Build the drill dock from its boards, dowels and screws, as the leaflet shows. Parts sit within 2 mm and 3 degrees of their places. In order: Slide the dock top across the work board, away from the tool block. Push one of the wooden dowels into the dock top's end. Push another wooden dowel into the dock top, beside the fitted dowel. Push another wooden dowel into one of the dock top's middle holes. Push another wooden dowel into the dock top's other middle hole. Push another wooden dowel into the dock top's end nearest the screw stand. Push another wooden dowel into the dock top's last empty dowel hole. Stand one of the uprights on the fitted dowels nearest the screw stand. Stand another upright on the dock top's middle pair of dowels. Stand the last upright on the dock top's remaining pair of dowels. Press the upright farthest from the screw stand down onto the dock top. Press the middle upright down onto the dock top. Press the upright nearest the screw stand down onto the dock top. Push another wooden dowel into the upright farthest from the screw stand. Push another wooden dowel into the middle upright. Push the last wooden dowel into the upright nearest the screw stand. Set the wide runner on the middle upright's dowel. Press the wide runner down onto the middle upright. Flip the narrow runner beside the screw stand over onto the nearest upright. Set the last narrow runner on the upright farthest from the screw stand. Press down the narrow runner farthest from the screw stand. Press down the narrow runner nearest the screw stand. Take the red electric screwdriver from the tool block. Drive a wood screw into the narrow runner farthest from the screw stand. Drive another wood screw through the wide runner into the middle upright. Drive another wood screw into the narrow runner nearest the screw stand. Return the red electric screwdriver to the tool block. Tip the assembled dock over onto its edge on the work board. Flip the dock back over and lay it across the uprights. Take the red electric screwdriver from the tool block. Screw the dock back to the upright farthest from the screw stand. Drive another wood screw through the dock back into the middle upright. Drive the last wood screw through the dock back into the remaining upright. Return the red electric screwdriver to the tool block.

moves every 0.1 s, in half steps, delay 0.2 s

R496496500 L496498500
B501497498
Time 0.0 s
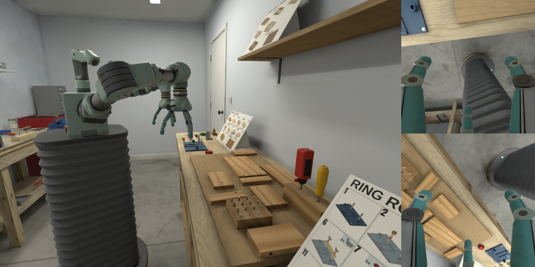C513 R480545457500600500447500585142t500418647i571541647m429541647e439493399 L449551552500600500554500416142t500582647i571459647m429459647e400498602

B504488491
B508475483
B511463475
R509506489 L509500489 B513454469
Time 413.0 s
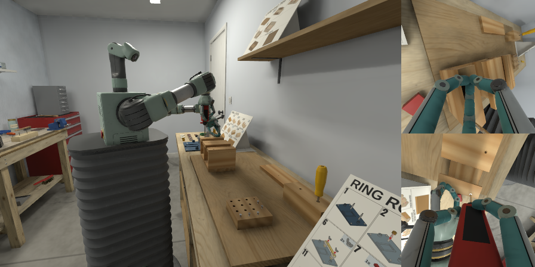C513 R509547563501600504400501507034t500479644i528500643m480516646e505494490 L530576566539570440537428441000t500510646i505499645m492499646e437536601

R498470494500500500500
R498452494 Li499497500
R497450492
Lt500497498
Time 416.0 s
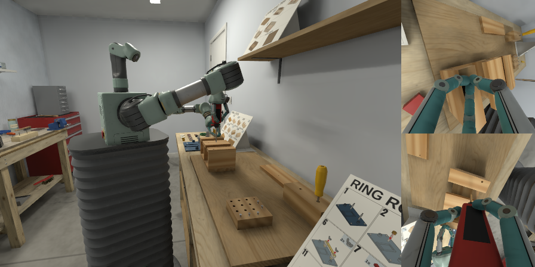C513 R525541509502600505400501507034t500480644i528501643m480516646e526489439 L531576567539570440538428442000t500510647i505498644m492500646e437536601

R541498357
R540496359
R540496359
R540496359
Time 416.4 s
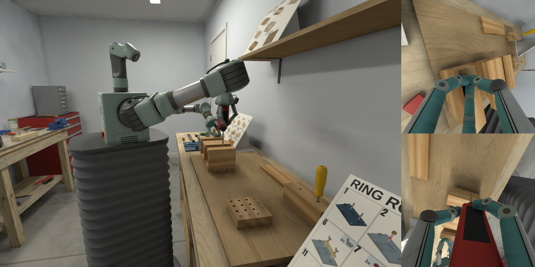C513 R531542486501600504400501507034t500480644i528501643m480516646e526490416 L531576567539570440538428441000t500510647i505498644m492500646e437536601

R540500359
R540504359
R540510363
R538516364498500500500
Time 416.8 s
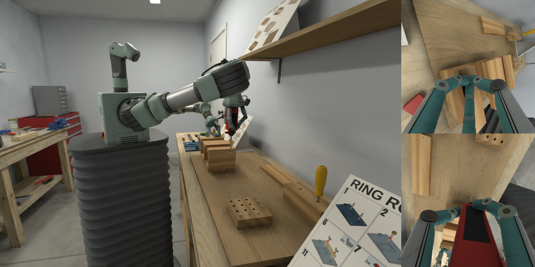C513 R538542463501600504400501506034t500480644i528501643m480516646e521493396 L531576567539570440538428441000t500510647i505498644m492499646e437536601

R538528366
R538538368
R538546368
R538552370496500500500
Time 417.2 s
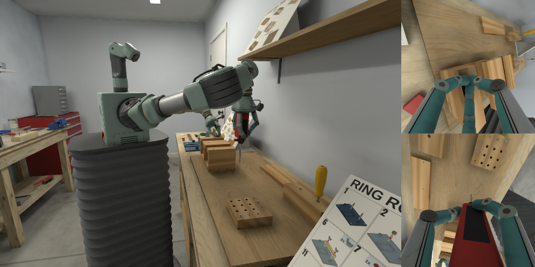C513 R544545441501600504400501507034t500480644i528501643m480516646e513500379 L531576567539570440538428441000t500510647i505498644m492499646e437536601

R537554372
R535558378
R527564400 Li499498500
R519566427
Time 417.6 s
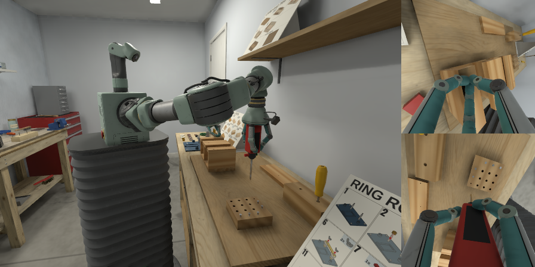C513 R550554420501600503400500506034t500480644i528501643m480516646e505509367 L531576567539570440538428441000t500510647i505498644m492499646e437536601

R509550459
hold
hold
hold
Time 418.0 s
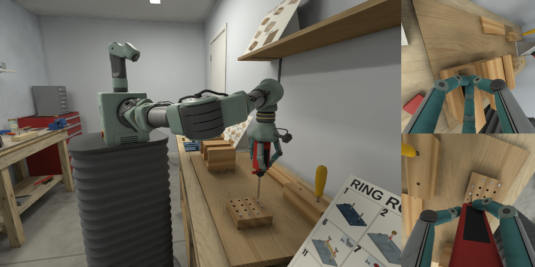C513 R553565408500600502400500506034t500480644i528501643m480516646e500516361 L531576567539570440538428441000t500510647i505498644m492499646e437536601

hold
Lt500496498
hold
R498494504
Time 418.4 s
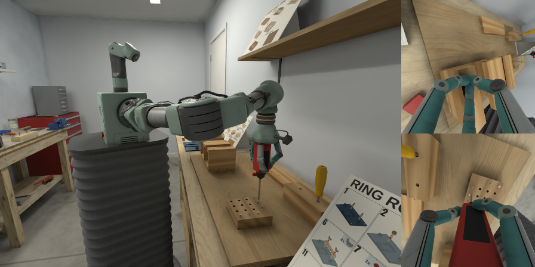C513 R553565407501600502400501506034t500480644i528501643m480516646e500517361 L531576567539570440538428441000t500510647i505498644m492499646e437536601

R496494506
hold
hold
hold
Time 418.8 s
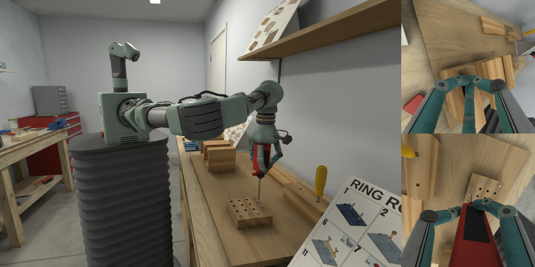C513 R553565408501600502400501507034t500480644i528501643m480516646e500516361 L531576567539570440538428441000t500510646i505498644m492499646e437536601

R498494502
R500496504
R500498506
hold
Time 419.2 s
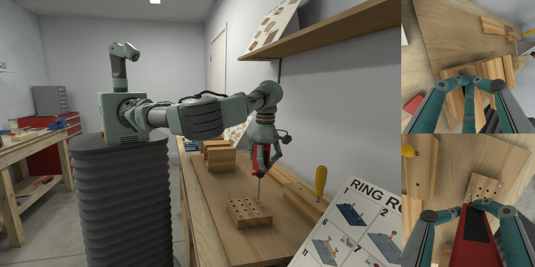C513 R553565408501600502400501507034t500480644i528501643m480516646e500516361 L531576567539570440538428441000t500510646i505498644m492499646e437536601

hold
R498502502502500498500t500536473
R498508500
R496512500
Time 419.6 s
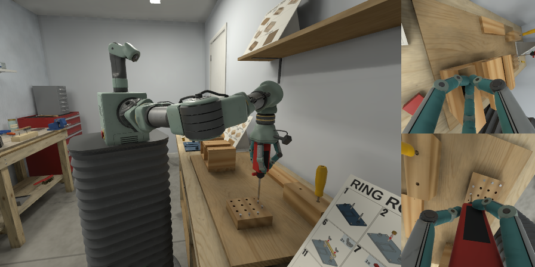C513 R554566409501600502400501507034t500480644i528501643m480516646e500516361 L531576567539570440538428441000t500510646i505498644m492499646e437536601

R496512500500500500500
R496510502
hold
hold
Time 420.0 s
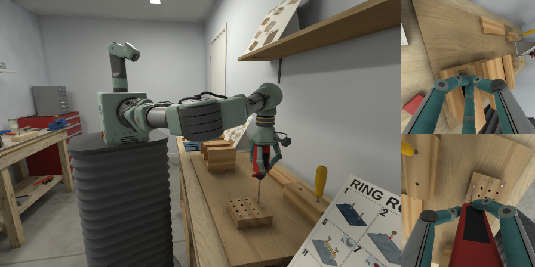C513 R553567409502600503400501506034t500480644i528501643m480516646e500517361 L531576567539570440538428441000t500510646i505498644m493499646e437536601

hold
hold
R498502498
R498488498
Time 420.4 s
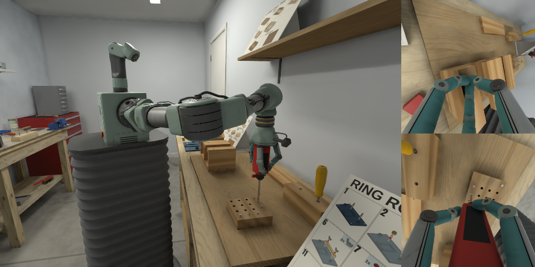C513 R554567409501600503400501506034t500480644i528501643m480516646e500517361 L531576567539570440538428441000t500510646i505498644m493499646e437536601

R498472498 Lt500497498
R498448500
R496430502
R496430502e507470511
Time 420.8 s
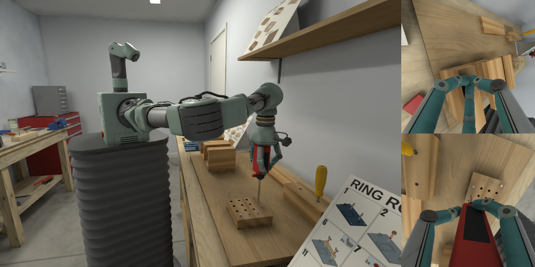C513 R554566408501600503400501506034t500480644i528501643m480516646e500517361 L531576567539570440538428441000t500510646i505498644m492499646e437536601

R496444502
R498462502
hold
hold
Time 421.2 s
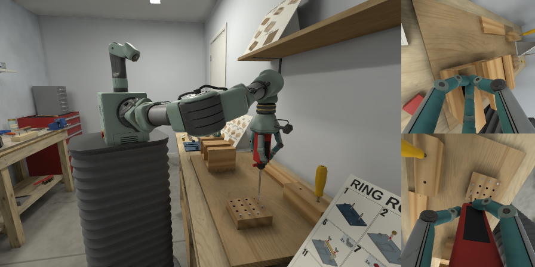C513 R554556409502600503400501506034t500480644i528501643m480516646e501514362 L531576567539570440538428441000t500510646i505498644m492499646e437536601

hold
hold
R491480517500496500500
R483464535500492500500
R473438564500484500500
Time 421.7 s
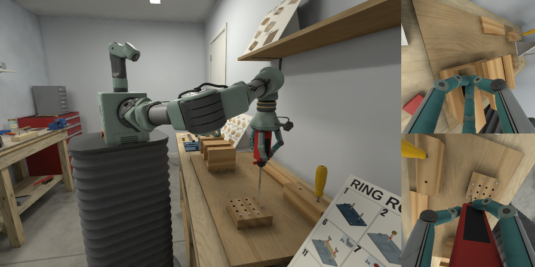C513 R554555409501600503400501506034t500480644i528501643m480516646e501512362 L531576567539570440538428441000t500510646i505498644m492499646e437536601

R468420586498480500500
R463408602498476500500
R460406609500476500500
R458412613500472500500
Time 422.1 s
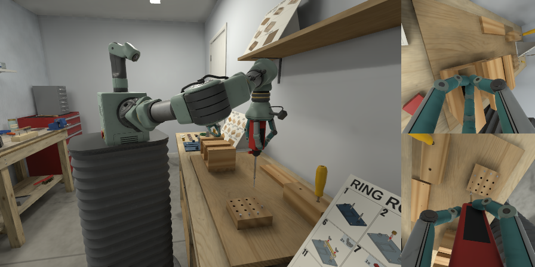C513 R550546418501600502400501498034t500480644i528501643m480516646e504508365 L531576567539570440538428441000t500510646i505498644m492499646e437536601

R455422617500470500500
R453438619500466500500e534434583
R453452623500464502500
R452468629500460502500
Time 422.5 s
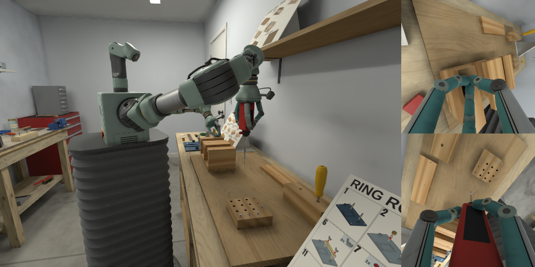C513 R544533437501600502401501483034t500480644i528501643m480516646e509497376 L531576567539570440538428441000t500510646i505498644m492499646e437536601

R450480633500458502500
R450490637502454500500 Lt500496499
R448494639502454500500
R448496639502452500500
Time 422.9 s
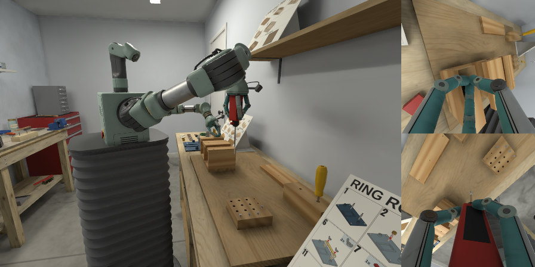C513 R538529457500600501408500462034t500480644i528501643m480516646e515488390 L531576567539570440538428441000t500510646i505498644m492500646e437536601

R448498639502452500500
R450498639502452500500
R450498639502454502500
R450496639502456500500
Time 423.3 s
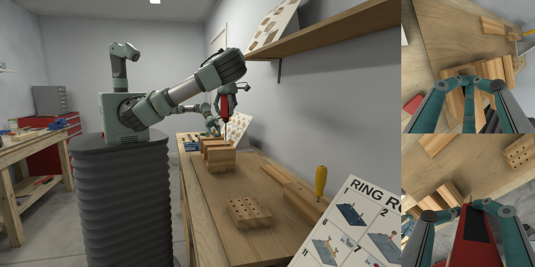C513 R530528480499600502421500439034t500480644i528501643m480516646e521484408 L531576567539570440538428441000t500510647i505498644m492500646e437536601

R448496639502458500500
R448496639502460500500
R448498637502464500500
R450498637502466500500
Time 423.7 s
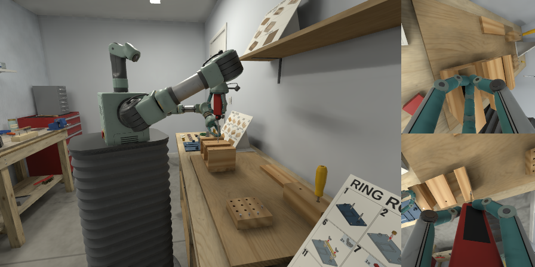C513 R523529502499600502438500421034t500480644i528501643m480516646e523481429 L531576567539570440538428441000t500510647i505498644m492500646e437536601

R452500631502468500500
R460516607500474500500
R470532576502482500500
R483530541 Lm503499499
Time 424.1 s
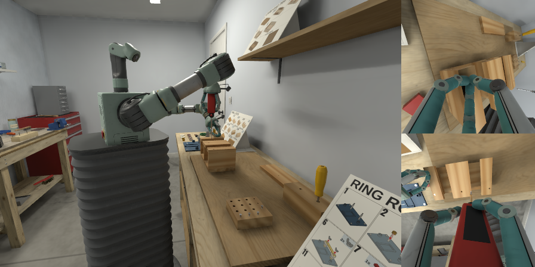C513 R515529524498600502454500411034t500480644i528501643m480516646e519480451 L531576567539570440538428442000t500510647i505498644m492500646e437536601

R493518516502496500500
hold
R498498498 Lt500497498
hold
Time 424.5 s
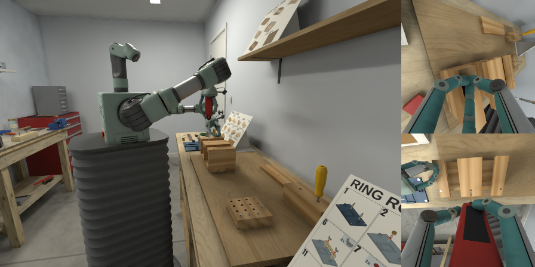C513 R513534532498600502460501408034t500480644i528501643m480516646e518482461 L531576567539569440538428442000t500510647i505498644m492500646e437536601

hold
hold
hold
R500498494
hold
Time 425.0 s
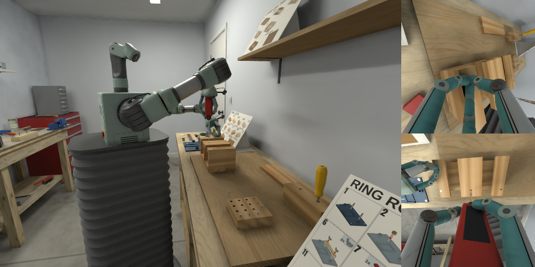C513 R513534532498600502460501408034t500480644i528501643m480516646e518482461 L531576567539570440538428442000t500510646i505498644m492500645e437536601

hold
R498496496
hold
hold
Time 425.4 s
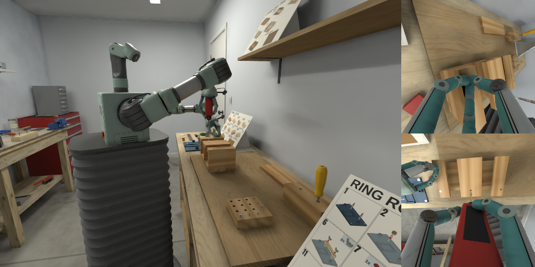C513 R513534532498600502460501408034t500480644i528501643m480516646e518483460 L531576567539570440538428442000t500510646i505498644m492500645e437536601

R500504498500500502500
R502514498500500504500
R504520498
R502520496
R500516496 Li498498501
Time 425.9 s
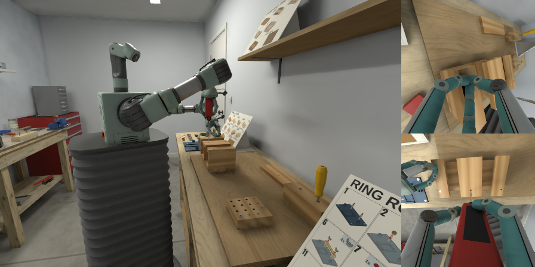C513 R513535532496600502460500408034t500480644i528501643m480516646e518483460 L531576567539570440538428442000t500510646i505498644m492500645e437536601

R498514496
hold
Lt500496498i498497500
R500498498
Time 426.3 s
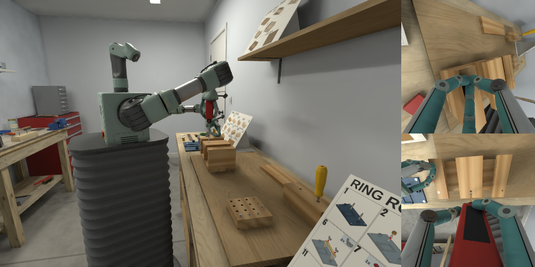C513 R513539532496600502460500408034t500480644i528501643m480516646e520486460 L531576567539570440538428442000t500510646i505499644m492500646e437536601

hold
hold
hold
R498502498
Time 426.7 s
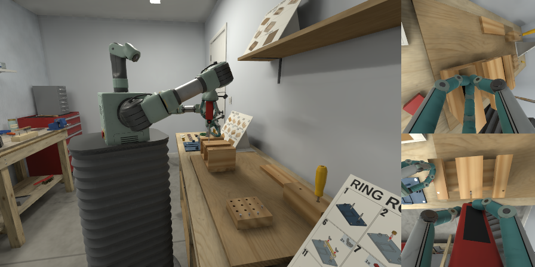C513 R514539532496600502460500408034t500480644i528501643m480516646e520486460 L531576567539570440538428442000t500510646i505499644m492500646e437536601

R498508498
R498508500
R498504502
R496500504
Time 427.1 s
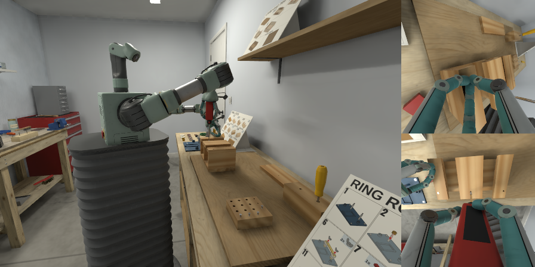C513 R514540532496600502460500408034t500480644i528501643m480516646e520487460 L531576567539570440538428442000t500510646i505499644m492500646e437536601

R496498506 Lm504499499
Ri451489462
hold
R498496496
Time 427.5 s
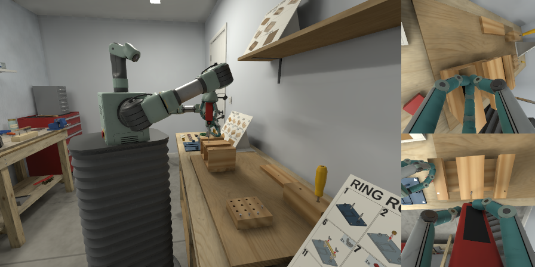C513 R513541533496600502460500408034t500480644i528501643m480517646e520487461 L531576567539570440538428442000t500510646i505499644m492500646e437536601

R501496492
hold
R500498494
hold
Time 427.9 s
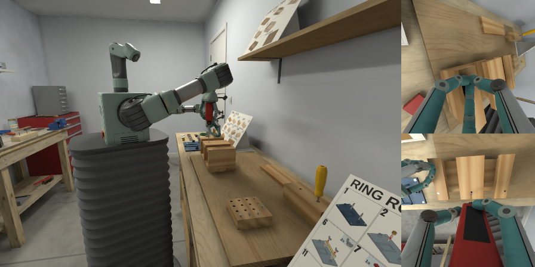C513 R513541532496600501460500408034t500480644i528501643m480517646e520487461 L531576567539570440538428442000t500510646i505499644m492500646e437536601

R498498498
hold
hold
R498502498
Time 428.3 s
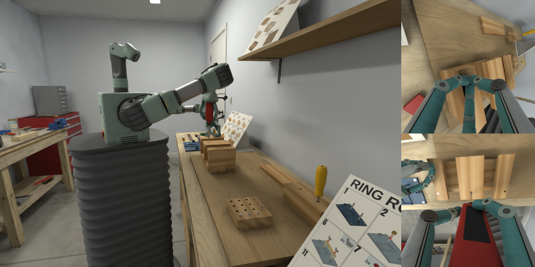C513 R514541532496600502460500408034t500480644i528501643m480517646e520487461 L531576567539570440538428442000t500510646i505499644m492500646e437536601

R498510498
R498516498
R498520496
R498526496 Li498497500
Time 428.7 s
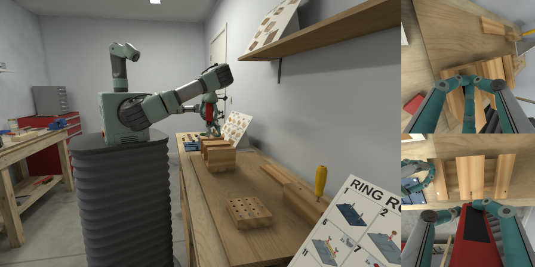C513 R513542532496600502460500408034t500480644i528501643m480517646e520488461 L531576567539570440538428442000t500510646i505499644m492500646e437536601

R500532498
R500534498i452488464m544469454
hold
R502536498
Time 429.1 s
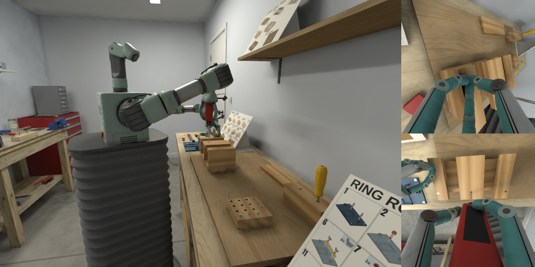C513 R513542532496600503460501408033t500480644i528501643m480517646e521488461 L530576567540570440537428441000t500510646i506498645m493499646e437536601

hold
hold
hold
R500530496
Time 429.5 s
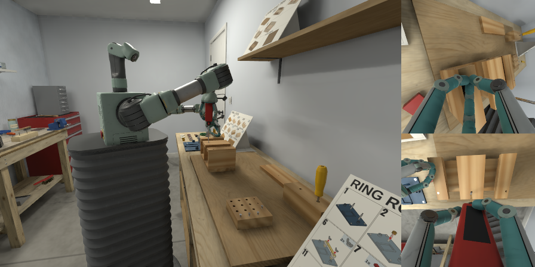C513 R513543532496600502460501408033t500480644i528501643m480517646e521488461 L530576567540570440537428441000t500510646i506498645m492499646e437536601

hold
R500530496
hold
R500530498
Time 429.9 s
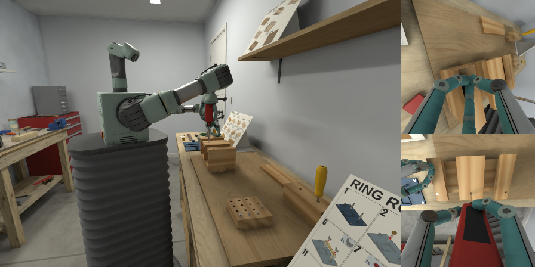C513 R513543532497600502460500408033t500480644i528501643m480517646e521489461 L530576567539570440537428441000t500510646i506498644m492499646e437536601

hold
hold
R500530496
hold
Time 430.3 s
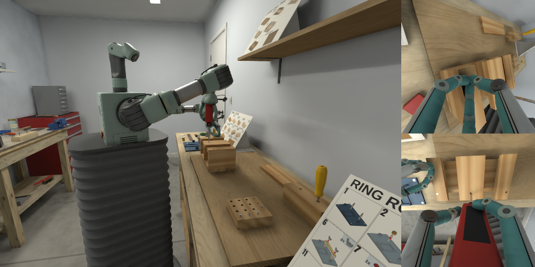C513 R513543532497600502460500408033t500480644i528501643m480517646e521489461 L530576567539570440537428441000t500510646i506498644m492499646e437536601

hold
hold
R500528498 Lm504499499
R500528498
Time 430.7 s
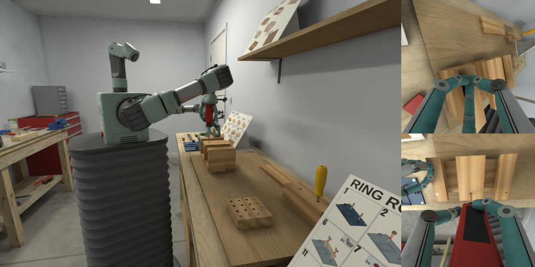C513 R513544532497600502461500408033t500480644i528501643m480517646e521489461 L530576567539570440537428441000t500510646i506498644m492499646e437536601

hold
R500528498
hold
R500528496 Li497497500
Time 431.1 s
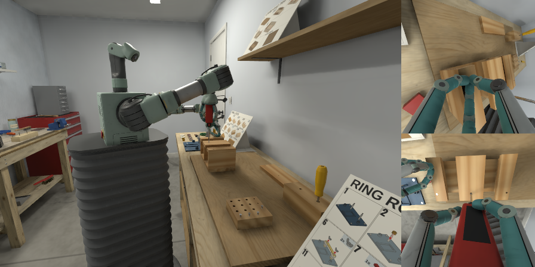C513 R513544532496600502461500408033t500480644i528501643m480517646e521489461 L530576567539570440537428441000t500510646i506498644m492499646e437536601

hold
hold
hold
Lt500496499
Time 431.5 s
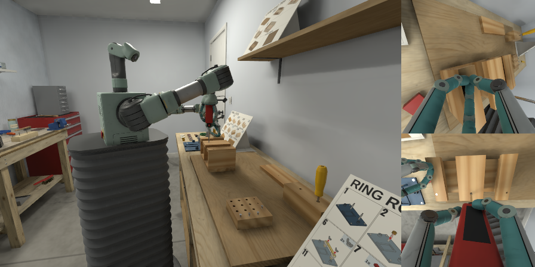C513 R513545532496600502461500408033t500480644i528500643m480517646e521490461 L530576567539570440537428441000t500510646i505498645m492499646e437536601

hold
R500524498
Lt500496498m505499498
hold
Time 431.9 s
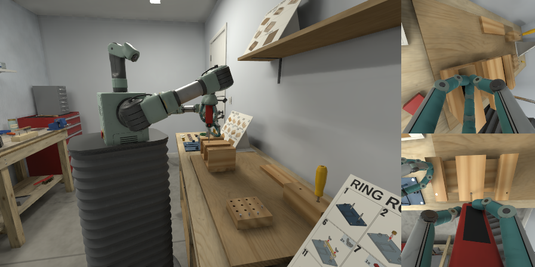C513 R513545532496600502461500408034t500480644i528500643m480517646e521490461 L530576567539570440537428441000t500510647i505498645m492499646e437536601

hold
hold
R500522496
R500522496
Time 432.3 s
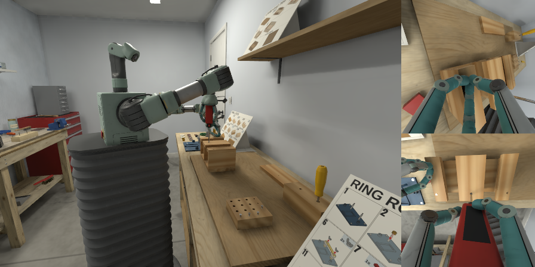C513 R513545532496600502461500408033t500480644i528500643m481517646e521490461 L530576567539570440537428441000t500510647i505498645m492499646e437536601

R500524496
hold
hold
R500524498
